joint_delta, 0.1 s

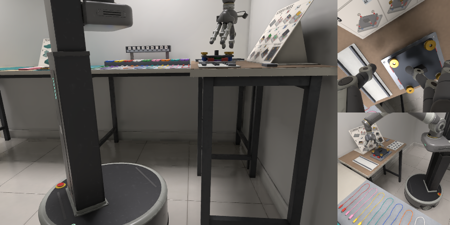R joints -18 56 -42 79 20 71 110, 709 -82 946, 0 0 -100, -94 -34 0, 78, tips 0 -59 176, 30 125 157, 0 42 178, -30 125 157. Torso joints 815. Base. Camera -258 -996 909, 52 82 -26, 84 -54 -2

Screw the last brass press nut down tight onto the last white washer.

R519486536500469486379481t500510500i500500500m500489500r500499500 B500500500
